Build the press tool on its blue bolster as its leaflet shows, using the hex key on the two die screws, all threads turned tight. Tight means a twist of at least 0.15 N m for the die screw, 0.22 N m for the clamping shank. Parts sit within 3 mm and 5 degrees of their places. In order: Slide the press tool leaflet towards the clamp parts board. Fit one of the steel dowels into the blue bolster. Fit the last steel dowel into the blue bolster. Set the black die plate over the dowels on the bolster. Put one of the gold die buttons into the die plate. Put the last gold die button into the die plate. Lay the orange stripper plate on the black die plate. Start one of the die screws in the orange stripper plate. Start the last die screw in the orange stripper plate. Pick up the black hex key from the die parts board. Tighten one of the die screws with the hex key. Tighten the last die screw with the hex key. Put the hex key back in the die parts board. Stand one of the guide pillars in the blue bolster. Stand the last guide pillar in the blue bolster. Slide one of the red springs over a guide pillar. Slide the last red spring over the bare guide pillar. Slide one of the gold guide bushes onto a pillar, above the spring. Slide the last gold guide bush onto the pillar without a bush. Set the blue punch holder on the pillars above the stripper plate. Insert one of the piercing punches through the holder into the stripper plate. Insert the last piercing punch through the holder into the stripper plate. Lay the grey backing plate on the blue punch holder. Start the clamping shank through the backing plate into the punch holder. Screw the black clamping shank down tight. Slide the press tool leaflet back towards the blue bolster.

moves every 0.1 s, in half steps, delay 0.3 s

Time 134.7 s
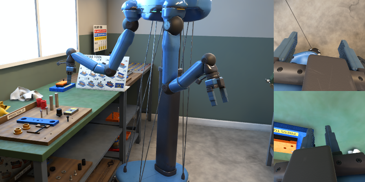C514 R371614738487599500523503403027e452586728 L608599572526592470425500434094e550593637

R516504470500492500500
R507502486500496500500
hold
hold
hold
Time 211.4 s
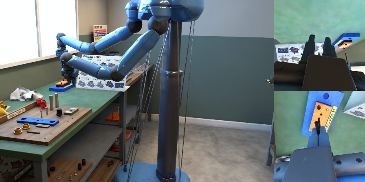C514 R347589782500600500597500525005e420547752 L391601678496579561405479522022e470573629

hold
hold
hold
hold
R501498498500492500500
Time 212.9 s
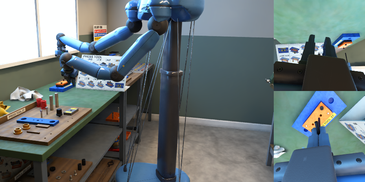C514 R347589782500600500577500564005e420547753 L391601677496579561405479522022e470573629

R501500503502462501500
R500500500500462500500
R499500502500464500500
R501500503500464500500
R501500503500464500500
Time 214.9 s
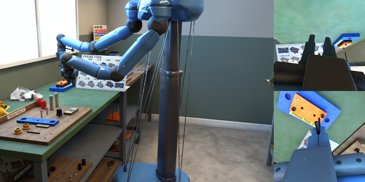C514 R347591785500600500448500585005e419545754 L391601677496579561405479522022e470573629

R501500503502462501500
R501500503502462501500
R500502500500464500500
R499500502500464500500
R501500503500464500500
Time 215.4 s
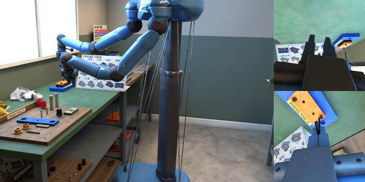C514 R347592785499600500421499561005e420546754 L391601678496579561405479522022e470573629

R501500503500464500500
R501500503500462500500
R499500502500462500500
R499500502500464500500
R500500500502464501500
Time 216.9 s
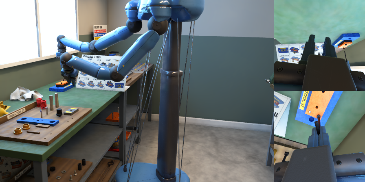C514 R346593787500600500408500461005e419545755 L391601677496579561405479522022e470573629

R500500500500480500500
R500498500502488501500
hold
R500500500500500500500
hold
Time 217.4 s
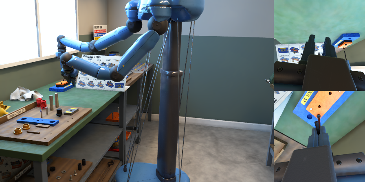C514 R346593787500600500422500438005e419544755 L391601678496579561405479522022e470573629

hold
R502502501
R502506501
R502514501500502500500
R502518501
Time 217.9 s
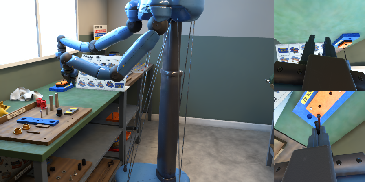C514 R346594787500600500422500437005e419544755 L391601677496579561405479522022e470573629

R502516501
R500510500
R500506500
R500504500
hold
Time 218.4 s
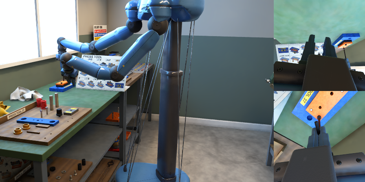C514 R347598788500600500422500438005e420545755 L391601677496579561405479522022e470573629

R501502498
R500504500
R500504500
hold
hold
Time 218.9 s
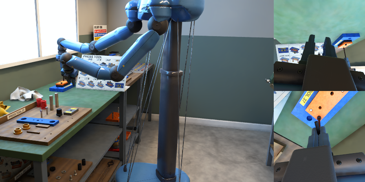C514 R346599788500600500422500438005e420545755 L391601678496579561405479522022e470573629

R501498498500542500500
R503498499500584500500
R503500499500598500500
R502500501500598500500
R501500498500598500500
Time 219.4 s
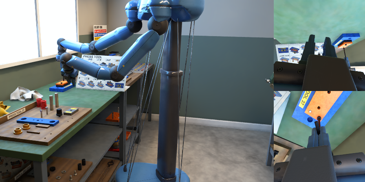C514 R346599788500600501410500456005e420545755 L391601678496579561405479522022e470573629

R501498498500590500500
R500498500500550500500
R500496500498508499500
R500486500499494502500
R501478498499490502500
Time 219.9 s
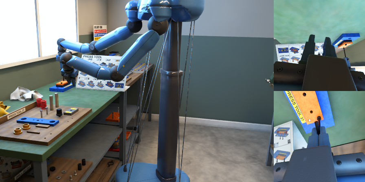C514 R347599788500600501408500540005e420545755 L391601678496579561405479522022e470573629

R500486500500458500500
R500496500500424500500
R500502500500412500500
R500504500500408500500
R500502500500408500500
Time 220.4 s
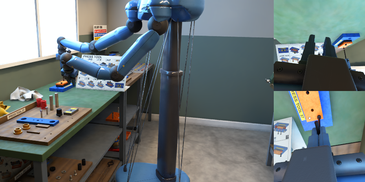C514 R347597788500600501402500518005e419545755 L391601677496579561405479522022e470573629

R500500500500414500500
R500502500500446500500
R500504500
R500504500
R501504498
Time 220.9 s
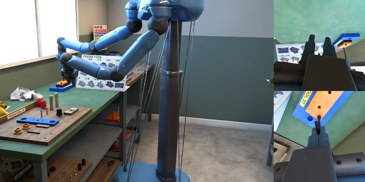C514 R346597788500600500420500441005e419545755 L391601678496579561405479522022e470573629

hold
R500502500
R502504501
R502504501
hold
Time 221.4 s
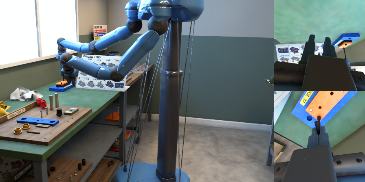C514 R346598788500600500421500438005e420545755 L391601678496579561405479522022e470573629

hold
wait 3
R503498499
hold
hold
R503498499500544500500
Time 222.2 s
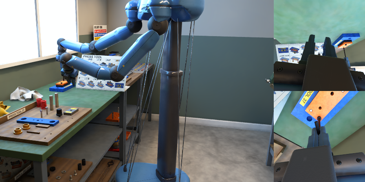C514 R346599788500600500421500438005e420545755 L391601677496579561405479522022e470573629

R503498499500590500500
R503500499500606500500
R503500499500606500500
R503500499500606500500
R502500501499606497500
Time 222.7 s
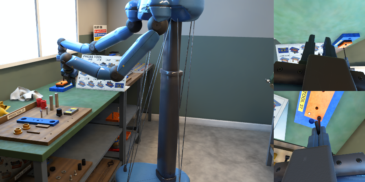C514 R347599788499600501403500477005e420546755 L391601678496579561405479522022e470573629

R502500501498608499500
R503500499500608500500
R501498498500608500500
R501500498500608500500
R501500498500606500500
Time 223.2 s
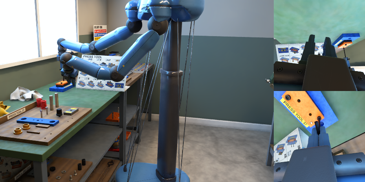C514 R347599788500600500430500571005e420545755 L391601677496579561405479522022e470573629

R500500500500606500500
R500500500500608500500
R500500500500608500500
R500498500500608500500
R502498501500606500500
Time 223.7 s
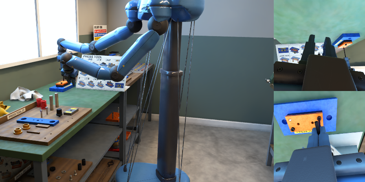C514 R347599787501600500524499597005e420545755 L391601677496579561405479522022e470573629

R502498501500606500500
R500498500500608500500
R500498500500608500500
R500500500500608500500
R502500501500608500500
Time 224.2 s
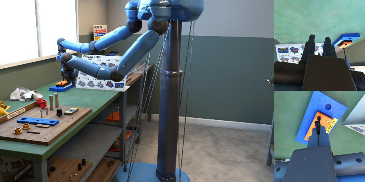C514 R347599787500600499595500531005e420545755 L391601677496579561405479522022e470573629

R502500501500608500500
R502500501501608498500
R502500501501606498500
R502498501501606498500
R502498501500598500500
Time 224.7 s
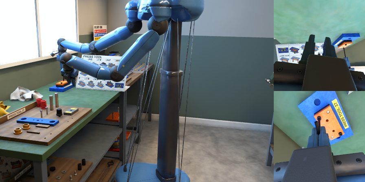C514 R347599787500600499575500434005e420545755 L391601677496579561405479522022e470573629

R502498501500556500500
R503494499501510498500
R503486499501494498500
R503480499500488500500
R501484498500454500500
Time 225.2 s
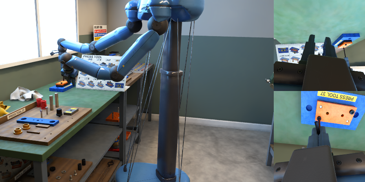C514 R346599788499600499511499401005e420545755 L391601678496579561405479522022e470573629

R500494500500416500500
R500500500500398500500
R500500500500396500500
R501500498500396500500
R501500498500394500500
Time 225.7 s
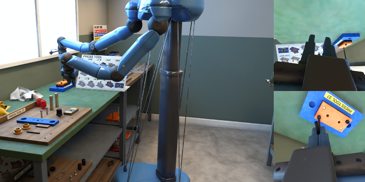C514 R347597788500600500554500416005e420545755 L392601677496579561405479522022e470573629

R503498499500394500500
R502498501500394500500
R500500500500394500500
R500500500500394500500
R500500500500394500500
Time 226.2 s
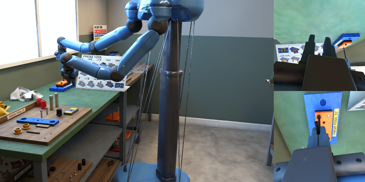C514 R347597787500600500600500500005e420545755 L391601677496579561405479522022e470573629

R502500501500394500500
R502498501500394500500
R502500501500394500500
R502500501500394500500
R500500500500394500500
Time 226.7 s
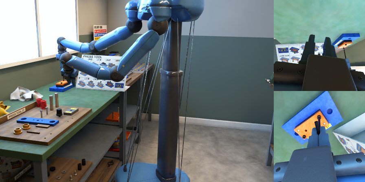C514 R347597788500600500553500585005e420545755 L391601677496579561405479522022e470573629

R500498500500394500500
R500498500500394500500
R500500500502394501500
R500500500502394501500
R500500500500394500500
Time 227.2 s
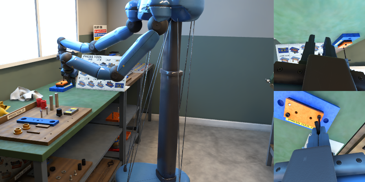C514 R347597788500600500456500590005e420545755 L391601678496579561405479522022e470573629

R500500500500394500500
R500500500500394500500
R500500500500394500500
R500500500500394500500
R500500500500402500500
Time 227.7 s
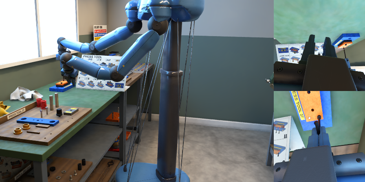C514 R347597788500600501401500511005e420545755 L391601677496579561405479522022e470573629

R500500500500440500500
R500502500500480500500
R501504498500496500500
R503504499
R502504501
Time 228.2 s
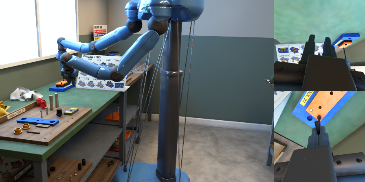C514 R347598788500600500421500438005e420545755 L391601677496579561405479522022e470573629

R500504500
hold
R500506500
hold
hold
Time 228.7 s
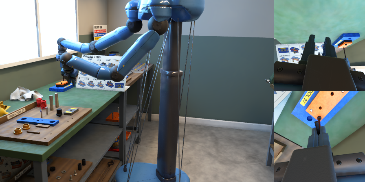C514 R347598788500600500422500438005e420545755 L392601677496579561405479522022e470573629

R500500500
R499494502
hold
R500498500
R501502498
R501502498
R500502500
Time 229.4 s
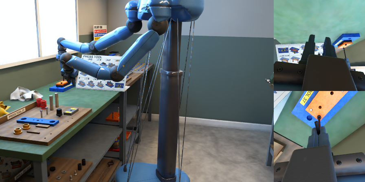C514 R346598788500600500422500438005e420545755 L391601678496579561405479522022e470573629

R500502500
R500502500
R502504501
hold
hold
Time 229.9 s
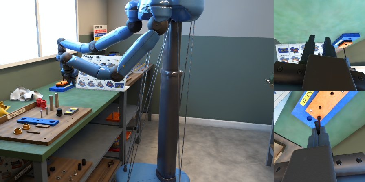C514 R346599788500600500422500438005e420545755 L391601677496579561405479522022e470573629

R500498500
hold
R500498500502506501500
R500498500502544501500
R502498501500586500500
R502500501500604500500
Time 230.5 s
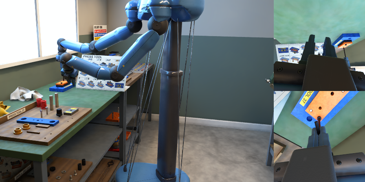C514 R347599788500600500421500438005e420545755 L391601677496579561405479522022e470573629

R502500501500608500500
R502498501502606501500
R500498500502606501500
R500498500500608500500
R500500500500608500500
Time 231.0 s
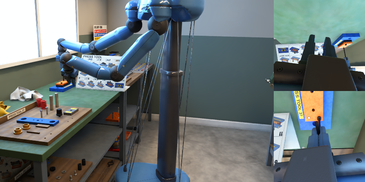C514 R347600788500600500402500518005e420545755 L391601677496579561405479522022e470573629

R500500500500606500500
R500500500502608501500
R500500500502608501500
R500500500500606500500
R500500500500606500500
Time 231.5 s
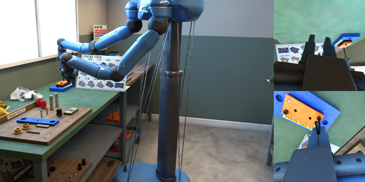C514 R347600788501600500464500593005e419545755 L392601677496579561405479522022e470573629

R500500500500608500500
R500500500502608501500
R500500500502608501500
R500498500501608503500
R499498502499608502500
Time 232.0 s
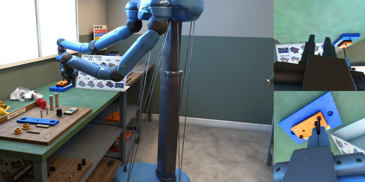C514 R347600788501600500560499580005e419544755 L391601677496579561405479522022e470573629

R499500502500606500500
R499500502502606501500
R500500500502608501500
R499500502502608501500
R499498502500608500500
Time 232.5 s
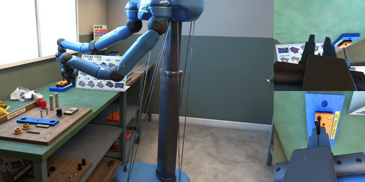C514 R347600787501600499600499490005e419544755 L391601677496579561405479522022e470573629

R501498503500608500500
R502498501502608501500
R502498501502598501500
R500498500500554500500
R500494500500508500500
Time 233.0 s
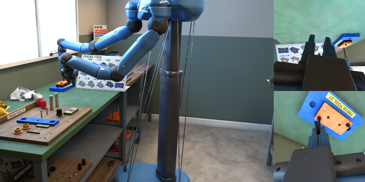C514 R346600788500600499543499410005e420545756 L391601678496579561405479522022e470573629

R500486500
R500480500500490500500
R501486498500454500500
R503496499500414500500
R503500499500398500500
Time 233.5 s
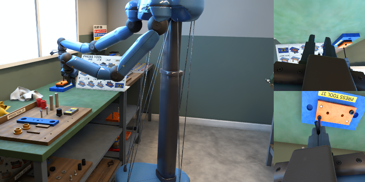C514 R346598788499600500513500401005e420545755 L391601678496579561405479522022e470573629

R500500500500396500500
R500500500500394500500
R500498500500394500500
R501500498500394500500
R503500499500394500500
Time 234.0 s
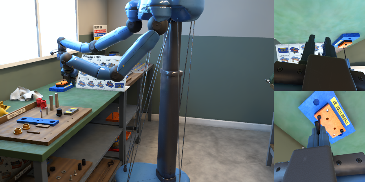C514 R347597788500600499582500443005e420545755 L391601677496579561405479522022e470573629

R502500501500394500500
R502498501500394500500
R500498500500394500500
R500500500500394500500
R500500500500394500500
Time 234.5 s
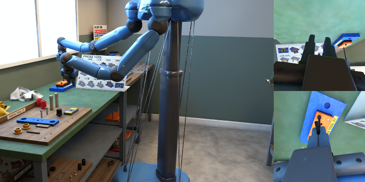C514 R347597788500600500592500540005e419544755 L391601677496579561405479522022e470573629

R503500499500394500500
R502500501502394501500
R502500501502394501500
R500500500501394498500
R500500500501396498500
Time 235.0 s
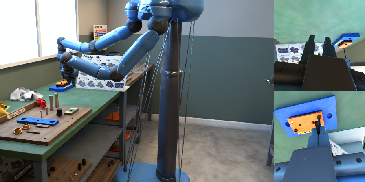C514 R347597788500600500515500599005e419544755 L391601677496579561405479522022e470573629

R500498500500394500500
R500498500500394500500
R500500500500394500500
R500500500500394500500
R500500500500394500500
